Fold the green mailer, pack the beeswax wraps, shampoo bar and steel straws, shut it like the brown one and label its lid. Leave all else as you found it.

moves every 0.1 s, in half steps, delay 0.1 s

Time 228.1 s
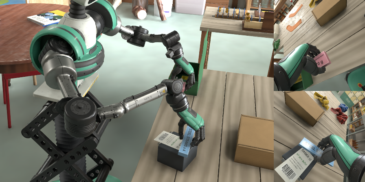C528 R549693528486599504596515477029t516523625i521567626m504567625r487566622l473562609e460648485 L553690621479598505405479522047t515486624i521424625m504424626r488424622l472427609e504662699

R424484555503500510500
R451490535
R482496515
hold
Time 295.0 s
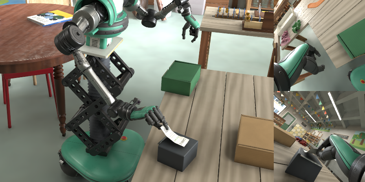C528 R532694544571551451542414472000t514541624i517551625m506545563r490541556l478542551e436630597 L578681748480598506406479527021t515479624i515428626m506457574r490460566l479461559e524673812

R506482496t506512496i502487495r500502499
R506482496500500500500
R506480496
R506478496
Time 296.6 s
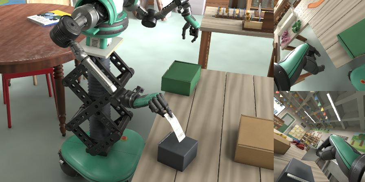C528 R535679542572550451542413472000t514541624i517551625m506545563r490543555l478542551e432622598 L578681748480598506406479527023t515479624i515426626m506457575r490460566l479461559e524673812

Lt500527500i502474499m497462547r497477548l499493536
Lt501525497i503480498m498447540r496447550l494461546
Li502488498m499454518r498437529l491435527
Li503494498m500472502r500462506l494447505
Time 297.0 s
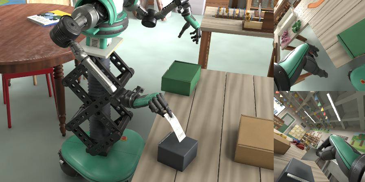C528 R535679542572550451542413472000t514541624i517551625m506545563r490543555l478542551e432622598 L578681748480598506406479527087t515508624i518398625m504413625r487424622l475438607e524673812

Rt506512495i502488495 Lm500487499r501481498l499472493
Rt507511496 Lt500501500
Li501497499
Ll500499499
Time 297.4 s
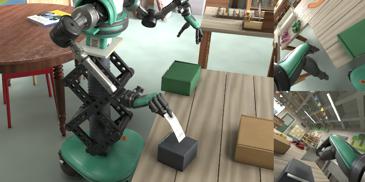C528 R535679542572550451542413472000t515541624i517551625m506545563r490543555l478542551e432622598 L578681748480598506406479527096t515512623i520398625m504394625r488394622l472396603e524673812

Ri502487495
Rt506512496
hold
hold
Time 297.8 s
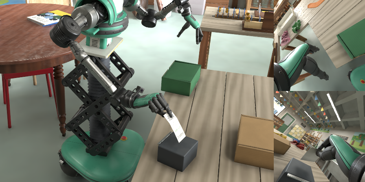C528 R535679542572550451542413472000t515541624i517551625m506545563r490543555l478542551e432622598 L578681748480598506406479527096t515512623i521397625m504394625r488393622l472396602e524673812

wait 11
Rt507513496
hold
hold
hold
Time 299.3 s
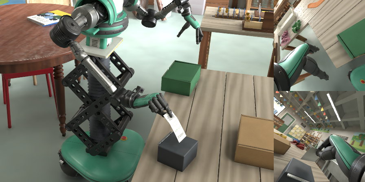C528 R535679542572550451542413472000t515541624i517551625m506545563r490543555l478542551e432622598 L578681748480598506406479527096t515512623i521396625m504394625r488393622l472396602e524673812

hold
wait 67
R519480535502490501500 L500498496500516500500e506480519
R537460567501482503500 L499496491501532498500
R544452583500478504500 L502496490501538498500e507480515
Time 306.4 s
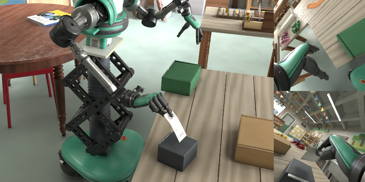C528 R536678545573551454543414473000t515541624i517551625m506545563r490543555l478542551e431622598 L578681748480598507407479531096t515512623i521396625m504394625r488393622l472396602e524672814

R544456587500476504500 L500498489498538499500t500494501i500502500m500503500r500503500l500502501
R544462589500476504500 L500496487498538499500i500504500m500506500r500505500l500503502
R541468590500476504500 L500496487500538500500
R540472592500476506500 L500496487500538500500t500493502m500501501r500503500l501502502
